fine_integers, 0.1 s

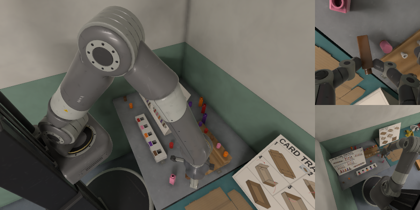R 364 -378 78, 18 -4 -98, 88 45 14, 18, tips 0 -23 175, 30 95 176, 0 19 177, -30 95 176. Base. Camera 47 -483 831, 47 51 -72, 71 -70 -3
36416,-37770,7779,15627,25274,930,1831,0,-2269,17533,3034,9496,17622,0,1892,17720,-3034,9465,17595,0,0,0

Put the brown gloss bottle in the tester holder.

36130,-37632,8021,13810,25022,467,373,0,-1459,17245,3034,9538,17629,0,745,17369,-3034,9526,17583,20,0,5
